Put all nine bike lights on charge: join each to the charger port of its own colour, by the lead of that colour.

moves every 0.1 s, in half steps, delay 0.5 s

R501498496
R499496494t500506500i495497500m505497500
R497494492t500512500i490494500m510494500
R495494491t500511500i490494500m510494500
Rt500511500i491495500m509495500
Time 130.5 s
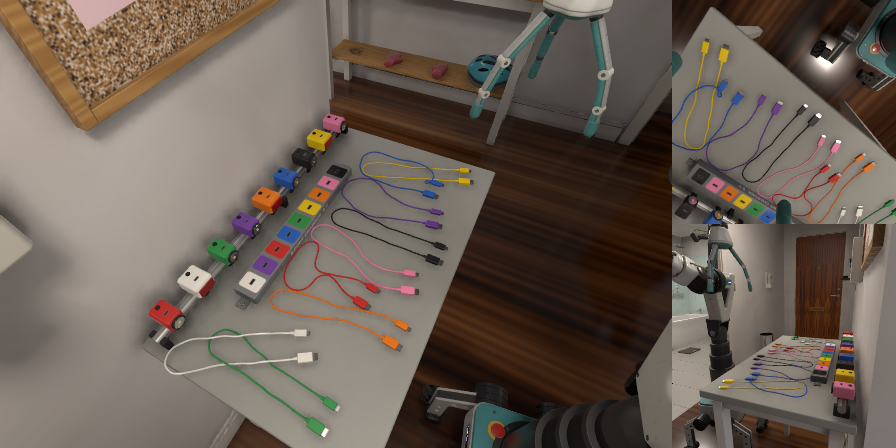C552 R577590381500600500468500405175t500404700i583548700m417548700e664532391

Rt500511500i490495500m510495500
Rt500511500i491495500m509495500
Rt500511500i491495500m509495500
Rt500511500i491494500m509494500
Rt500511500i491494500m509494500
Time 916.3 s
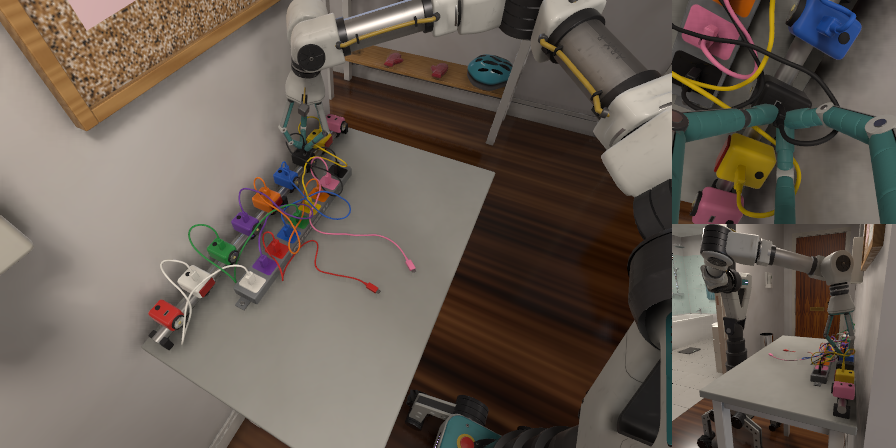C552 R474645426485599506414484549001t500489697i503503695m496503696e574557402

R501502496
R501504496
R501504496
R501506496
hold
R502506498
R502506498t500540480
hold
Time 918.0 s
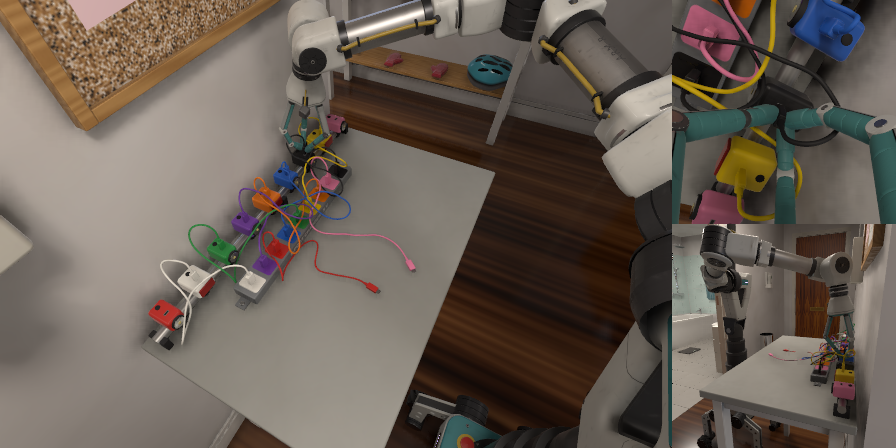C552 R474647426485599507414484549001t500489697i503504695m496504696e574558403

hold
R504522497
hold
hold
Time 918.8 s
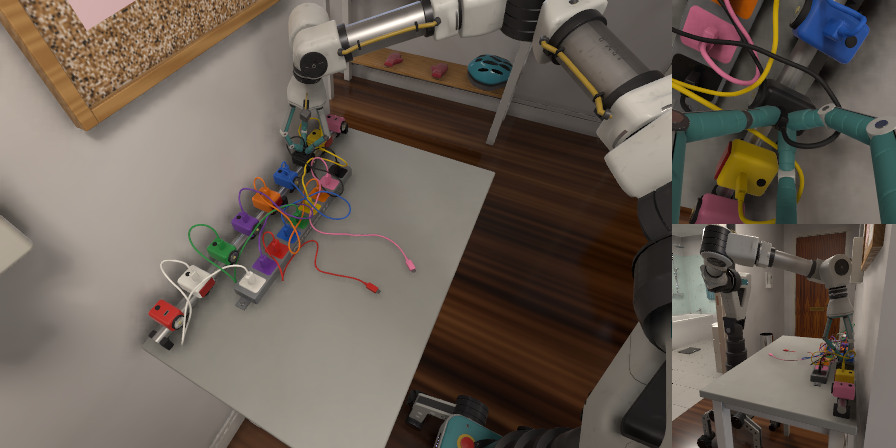C552 R474648426485599507414484549001t500491696i502505695m496505696e574558403

R500496498500500500500t500494503i512504504m489504504
R499494496t500494502
R501486496i506503502
R503476493500500500500t500499500i504502501m499501500
R505464495t500501500
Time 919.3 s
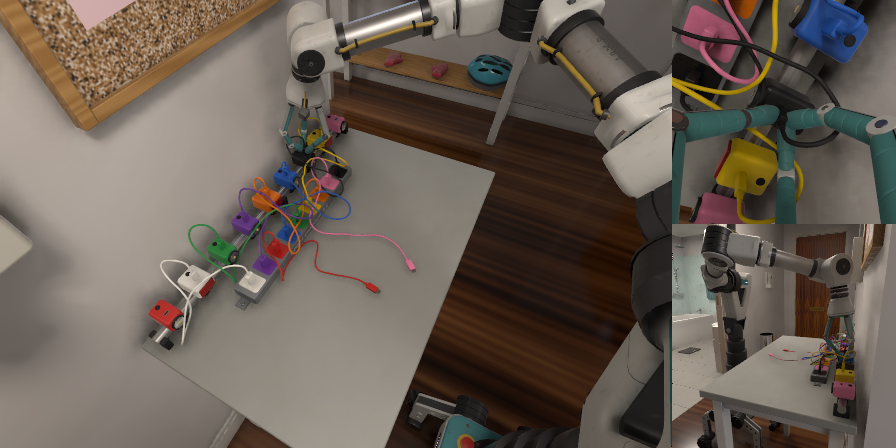C552 R474647426486599506414485549002t500489697i503504696m496504696e573558402

R507454493t500499500i504503501m498501500
R512442484i504503500e512478498
R520432473m498501500e524472499
R535430450500502498500i500500499e534466499
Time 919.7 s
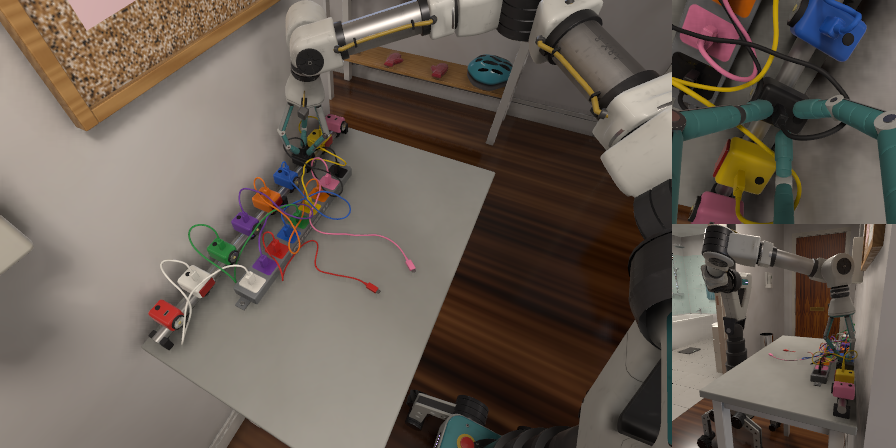C552 R474647426486599506414485549022t500482700i515508700m486508700e573557402

R548434430497504492500i498499500
R555448417492510487500
R554458413487516480500i498499500
R552472412482520474500
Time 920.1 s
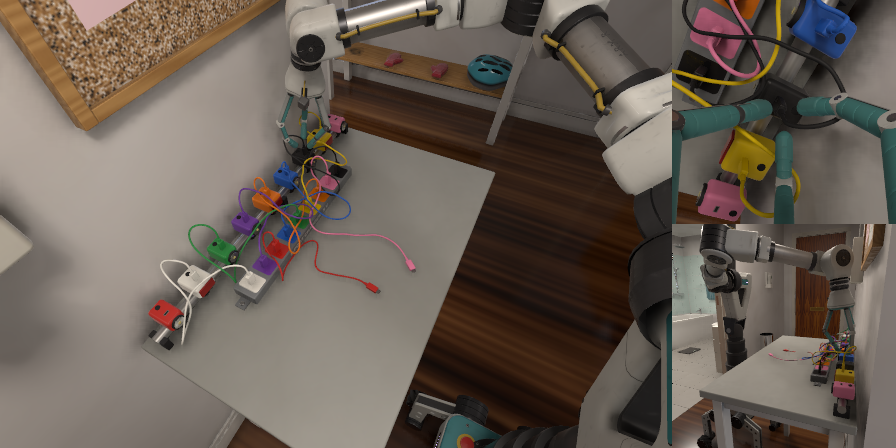C552 R475640425486599506414485549026t500481700i518510700m484509700e575555402

R550480414482520472500
R550488414480520473500e489482492
R552492414480520475500
R552496414478522475500
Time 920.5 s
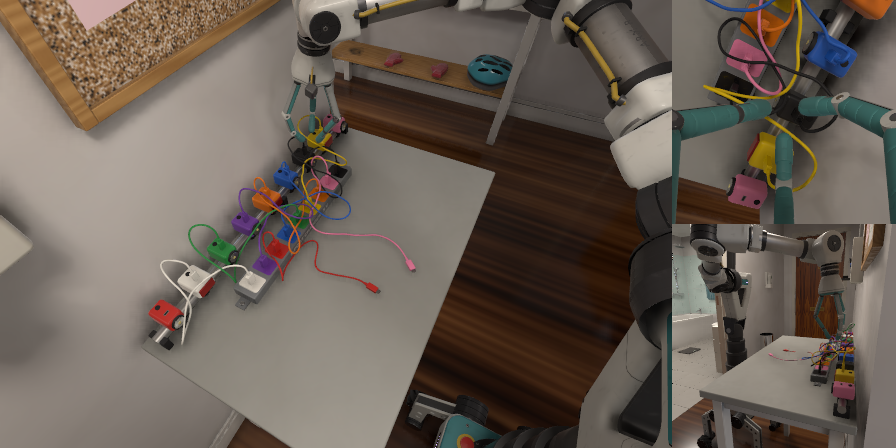C552 R482629416489599505415488551026t500481700i518510700m483510700e582549402

R554502415476522475500
R552508416476522475500
R555512417476522475500
R553518418474520477500e507512505
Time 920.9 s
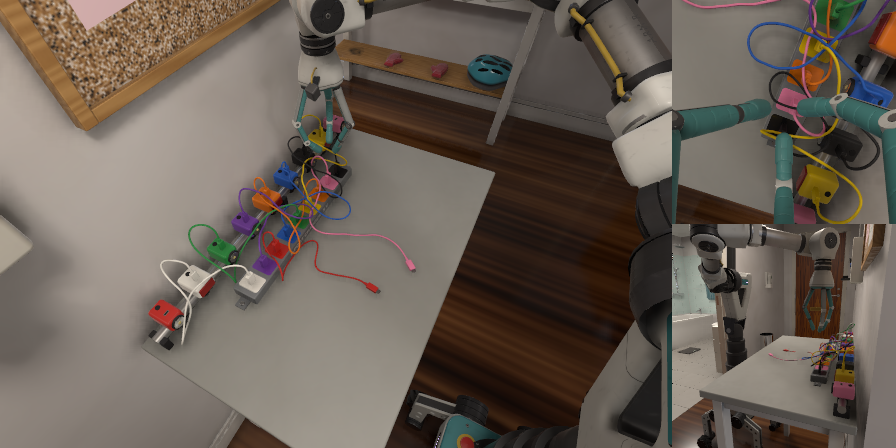C552 R492626401504600496421506561026t500481700i517510700m483510700e581546401

R553522420474520477500e511514506
R553528420473522480500e516522510
R553534422473522480500e520526511
R554542423473522482500
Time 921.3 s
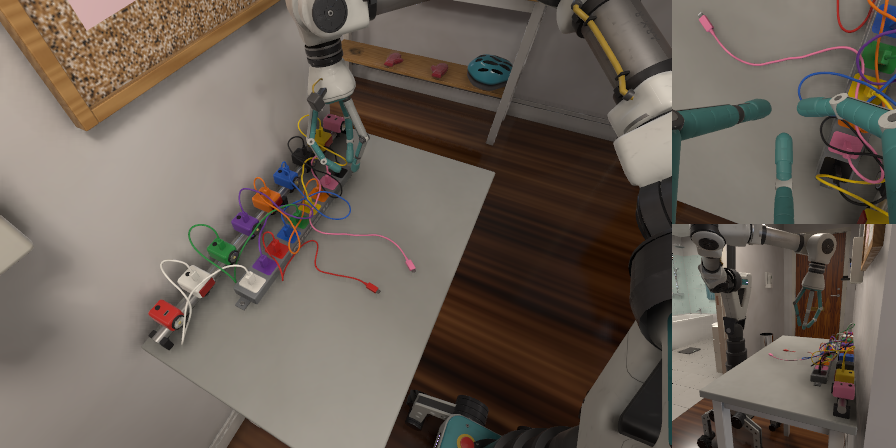C552 R502626386517597482432525569026t500481700i517510700m483510700e581545401

R552548428473522482500
R549556432473522484500
R548564440471520484500e531570520
R539568452474518488500
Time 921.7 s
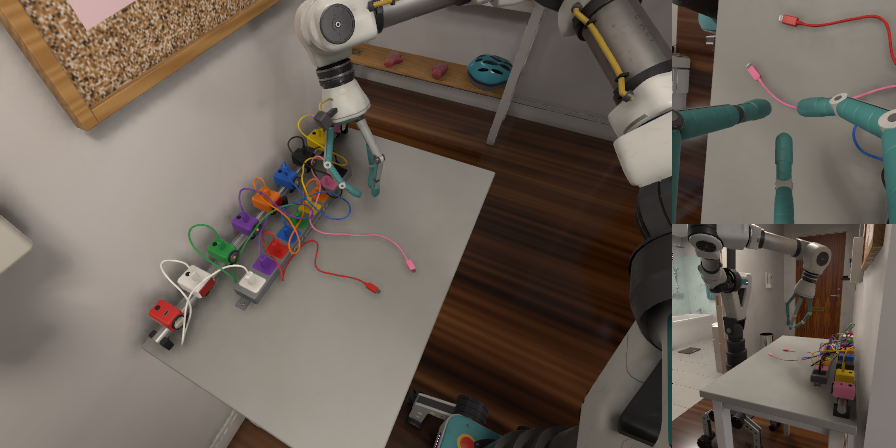C552 R512629371526590465445543571026t500481700i517510700m483510700e583547402

R533568463478516489500
R525560474485512492500
R517548481489508496500
R511530490
